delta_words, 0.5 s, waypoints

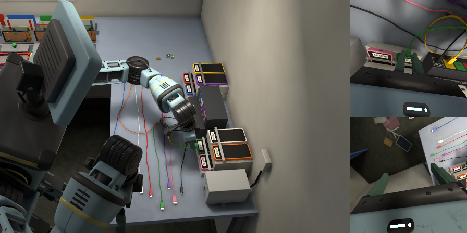R -75 802 414, 0 100 0, 7 0 100, 110. L 150 1114 850, 26 97 3, -10 -1 100, 17. Base. Camera 1184, 5 74 67, 100 -7 0

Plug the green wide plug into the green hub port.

R right 0 tipaway 0 L left 37 up 28 near 63 cw 28 B500500500
